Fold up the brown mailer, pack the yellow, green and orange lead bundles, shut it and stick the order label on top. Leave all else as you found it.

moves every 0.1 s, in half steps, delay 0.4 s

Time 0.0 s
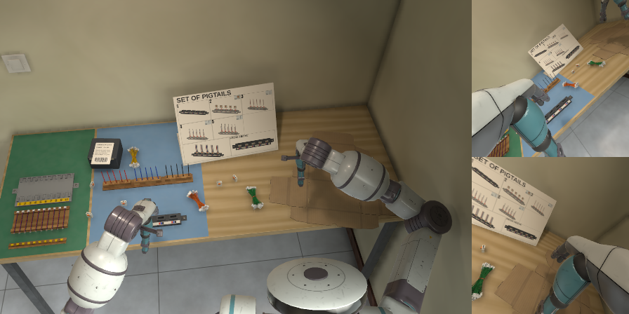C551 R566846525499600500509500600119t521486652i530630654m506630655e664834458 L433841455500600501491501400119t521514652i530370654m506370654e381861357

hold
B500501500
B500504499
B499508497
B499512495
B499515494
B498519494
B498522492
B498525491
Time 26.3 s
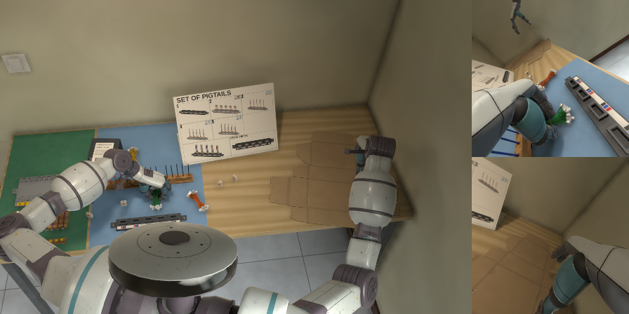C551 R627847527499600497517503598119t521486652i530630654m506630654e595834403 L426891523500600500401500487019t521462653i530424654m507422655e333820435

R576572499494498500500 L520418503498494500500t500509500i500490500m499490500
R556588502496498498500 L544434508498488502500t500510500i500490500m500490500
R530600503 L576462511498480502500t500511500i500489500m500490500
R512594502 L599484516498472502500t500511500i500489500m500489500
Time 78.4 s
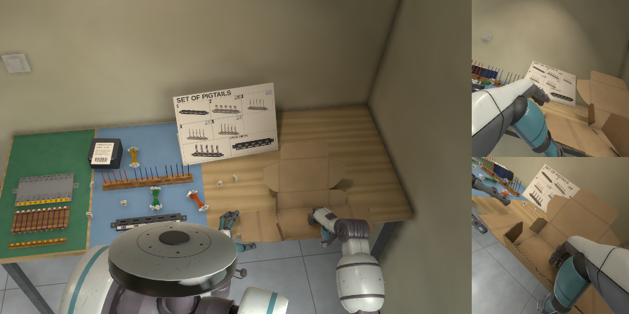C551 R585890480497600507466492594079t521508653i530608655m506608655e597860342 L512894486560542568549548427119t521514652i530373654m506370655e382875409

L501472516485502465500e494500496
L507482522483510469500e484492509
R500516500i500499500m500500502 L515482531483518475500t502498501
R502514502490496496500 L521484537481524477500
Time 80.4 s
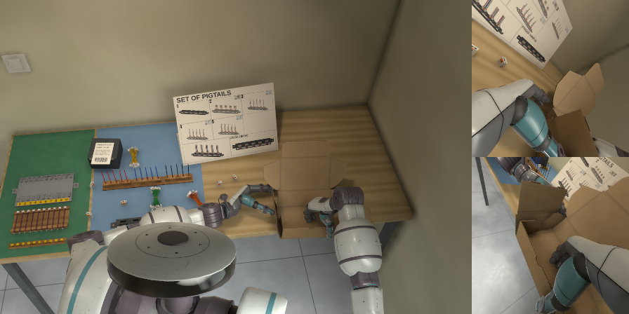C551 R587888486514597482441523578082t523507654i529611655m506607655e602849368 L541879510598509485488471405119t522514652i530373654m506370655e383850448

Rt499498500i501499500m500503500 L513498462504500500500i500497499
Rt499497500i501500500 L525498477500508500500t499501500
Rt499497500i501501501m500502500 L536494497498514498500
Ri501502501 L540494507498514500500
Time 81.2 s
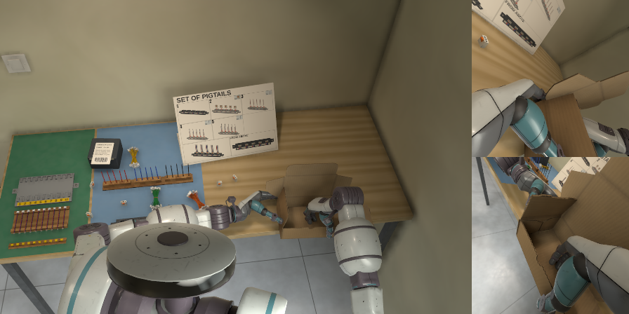C551 R587888485515597481441524577075t522509653i529606654m506604654e603849368 L549877500597508475479470407119t520514652i530370653m506368654e386850449

L504508512501468516500t502493503e514556452
Rt500502500i501501500m500498500 L496508508501466520500t501492502m500499500e511544460
Rm500503501 L494506506501470522500t499492502e513526476
Rt500501500 L494506504499474522500
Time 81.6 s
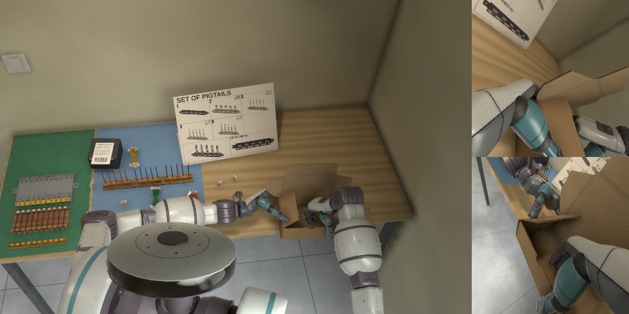C551 R587888485515597481441524577078t522507653i529606654m506605654e603849368 L556877502596511474478469407119t522518650i530371653m506370654e392848454

R502518496494498496500m500498500 L494508500497476524500t498493502
L492508498497476524500t497494502
L494508500499478522500
L496508502499486516500
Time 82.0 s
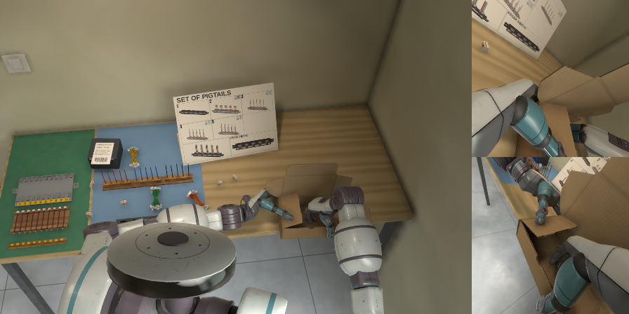C551 R587888485515597481441524577078t522508653i529606654m505606655e603849368 L554878503597525494503468405119t524514651i530371653m506370654e394853449

Lt497496501
Lt498498500
Lt497499499
Lt497501499
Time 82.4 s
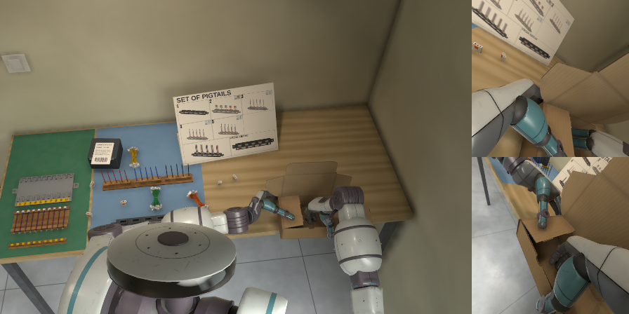C551 R587888485515597481441524577077t522508653i529606654m506603654e603849369 L552879503592539508521468408119t523512652i530371653m506370654e398855449

Lt497502499
Lt496504498
Lt496506497
Lt496504498
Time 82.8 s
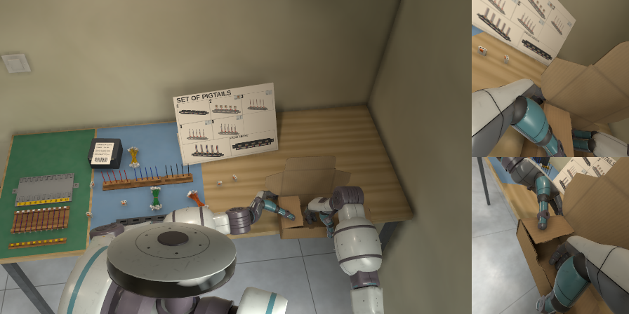C551 R587888485515597481441524577077t522507653i529606654m506603654e603849368 L552879503591540508523468408119t522513651i530371653m506370654e398855449

hold
hold
R494472490500518500500t499503500i500499501
R491428484510530508500t500513500i500493501m500496500
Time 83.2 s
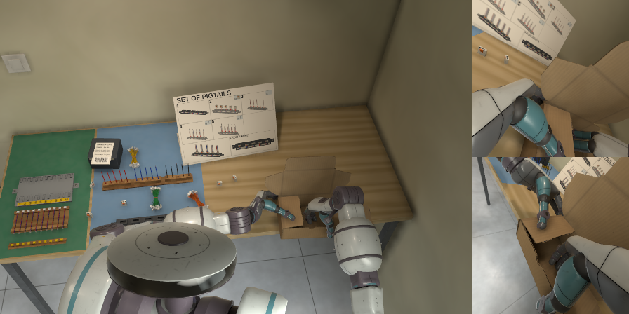C551 R587888485515597481441524577077t522507653i530606654m506603654e603849369 L552879503591541509523468408119t522517650i530371653m506370654e398855449

R498400488521510517500t501525498i500484500m500492499 Lt496500500
R506410492531482523500t502533495i500479498m500487498
R504432502533464527500t499495500i500502500m500499500
R494454510531456529500t499487501i500506500e492510498
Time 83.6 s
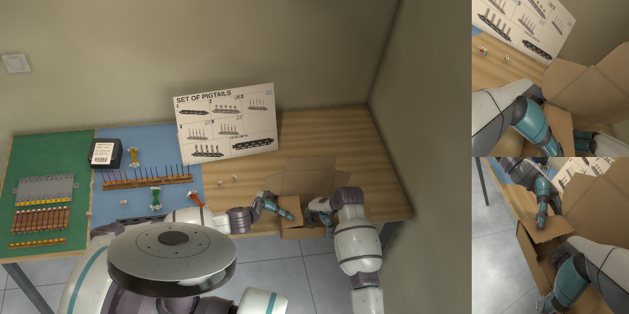C551 R586884484512598481447522582075t522509653i530606655m506603654e604850365 L553880504591541508523468408119t521520648i530371653m506370654e398855449

R473470521529454531500t499486502i500506500m500504501e475520521 Lt498499500
R473488519519468521500t500495501i500502500m500502501
Lt496498500
R498500500500498502500t500498500 Lt497498500
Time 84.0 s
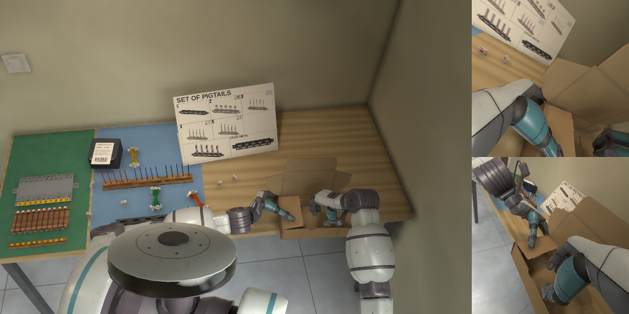C551 R585867484498600501438498578036t523534651i530590654m506593653e606849359 L552879503591541509523468408119t520521648i530371653m506370654e398855449

Lt499498500
Lt501499500
Lt497499500
R492500506504494504500 L500500500500500500500t501499500
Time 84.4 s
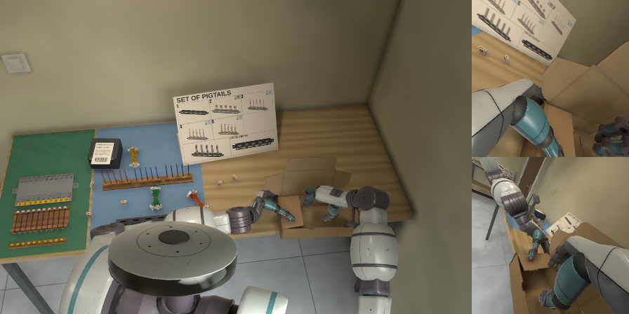C551 R581863488482597514423478560059t522518654i530598654m506598655e603851363 L552879504591541509523468408119t521521648i530371653m506370654e399855449

R457494520517468521500 L500502500t494498500
R427492535531446537500 L500506502502500500500t498498500
R422494541533442539500 Lt496497500
R431496539527448535500 Lt501497501
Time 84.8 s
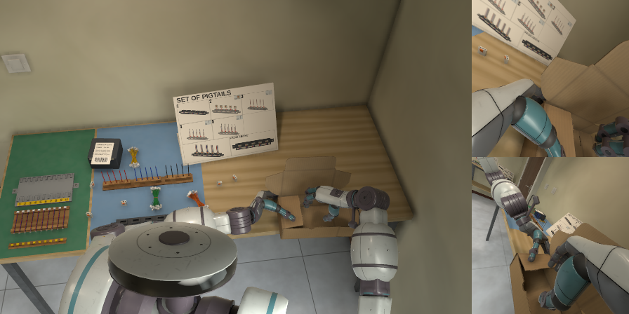C551 R581863488481597513423477560060t522517653i530598655m506598655e602852363 L552879504591541509523468408119t522520648i530371653m506370654e399855449

R441502532523454529500 Lt495495502
R451516522519458523500 Lt497494503
R470534509513462516500 Lt501493503
R484546499508466508500 L494498502502498500500t496492502
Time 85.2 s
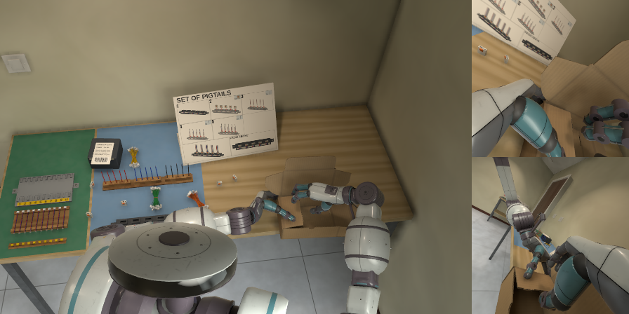C551 R566861495453586521417449523060t521517653i530598655m506598655e591855380 L553880504591541509523468408119t522520648i530371653m506370654e399855449

R494540496502480500500 L472482503506498500500t496492502
R496526498500492494500e510488504 L446466502510498498500t498498501e446490494
R496520498500498490500e520488493 L424468493518496497500t502502501e427494479
R498514498500502490500e520492491 L416490485524496495500e422512455
